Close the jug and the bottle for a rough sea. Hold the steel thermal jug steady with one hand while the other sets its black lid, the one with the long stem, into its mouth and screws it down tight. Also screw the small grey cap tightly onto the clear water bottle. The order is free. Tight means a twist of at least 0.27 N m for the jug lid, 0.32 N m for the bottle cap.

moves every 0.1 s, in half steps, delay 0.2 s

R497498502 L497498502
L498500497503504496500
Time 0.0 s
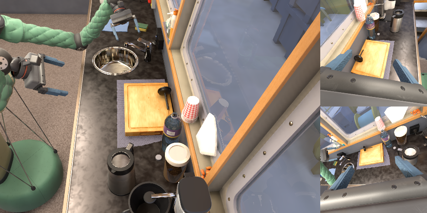C548 R430665428570560539525531408110e350712319 L476703559537557426408530476110e386769637

R497496502 L501506490507508487492
L505514476516516475500
L511524462525528463492
L515532448533538452500
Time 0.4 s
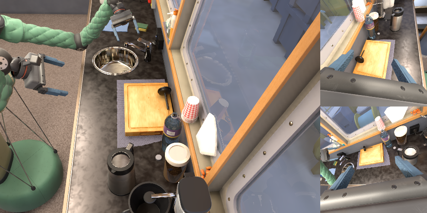C548 R430665428570560539525531408110e350712319 L477705556538557427409539484102e386769637

L516540438538544445492
L518542435542548440500
L518542435543550442492
L518544435543552442500
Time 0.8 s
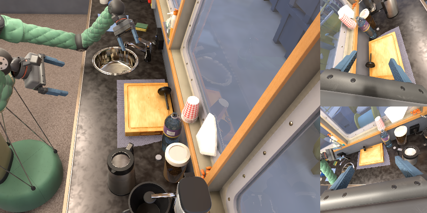C548 R430665428570560539525531408110e350712319 L481714543539562432433570525086e389768634

L518544435544552443491
L517546433544554443500
L519544432545556445492
L519548432546558447500
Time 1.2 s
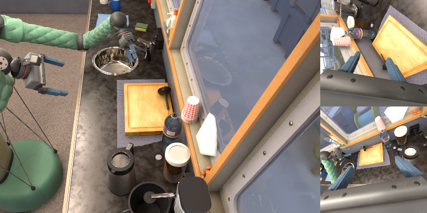C548 R430665428570560539525531408110e350712319 L486724528541567438483573567069e393765631

L518546435544558448492
L520548434545558450500
L519548436546558451494
L520546434546560451500
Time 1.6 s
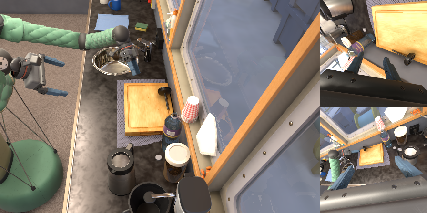C548 R430665428570560539525531408110e351712319 L491735513541572444540541582053e398760627

L518548430546562451500
L518548430547562453500
L518546430547560453500
L520546429548562455500
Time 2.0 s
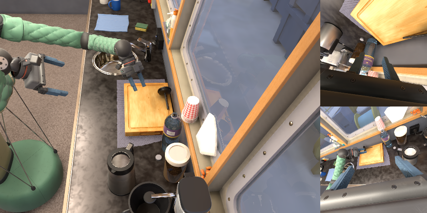C548 R430665428570560539525531408110e351712319 L496746498543575450580494560047e405754620

L521546431549562457497
L518546430549562457500
L518546430550562458500
L520546429551562460500e537452436
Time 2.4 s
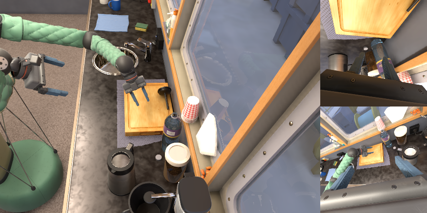C548 R430665428570560539525531408110e351712319 L501757483547577457588453510044e412746611

L518544430552562462500
L518546430553562464500
L519544432554562465500
L519544432553562468500
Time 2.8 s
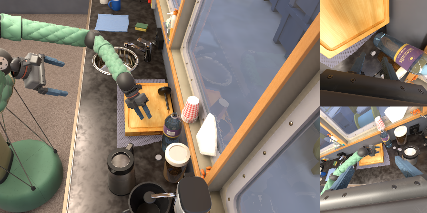C548 R430665428570560539525531408110e351712319 L506768467551579465562439451044e419736598

L519544432554564470500
L519546432555564471500
L517544433556562473500
L516540438554558477500
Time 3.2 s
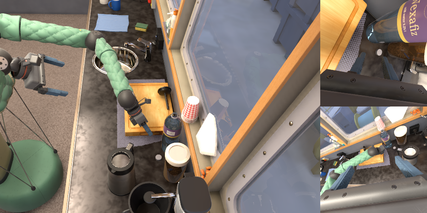C548 R430665427570560539525531408110e352712320 L511779452554580473515459410044e424726580

L514536444548552480500
L511526457536540487500
L505516472525528491500
L502506487513516495500
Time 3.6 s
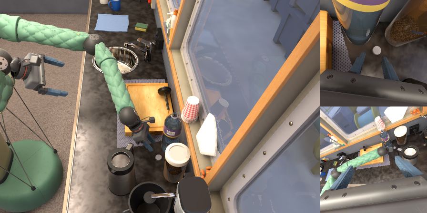C548 R430665427570560539525531408110e352712320 L514788440556580480475493403044e426721562

hold
hold
hold
hold
